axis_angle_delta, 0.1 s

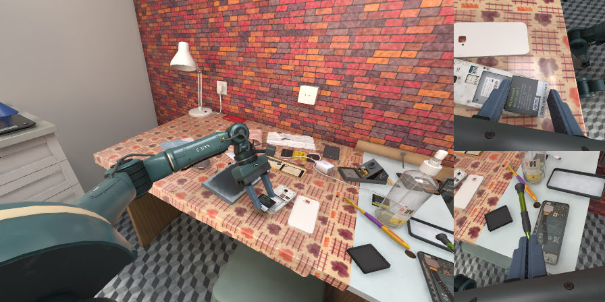R 452 -222 123, 58 39 -71, 55 -84 -1, 1. L 502 195 50, -11 -57 -81, -98 22 -2, 54. Base. Head 35 30. Camera 103 52 455, 71 49 -51, 57 -82 0

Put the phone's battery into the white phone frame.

right position: 0.0 0.0 0.0; gripper: 0.0
left position: 0.7 -0.2 0.0; rotation: 0.34 -0.18 -0.92 0.2; gripper: 5.0
base: 0.0 0.0 0.0
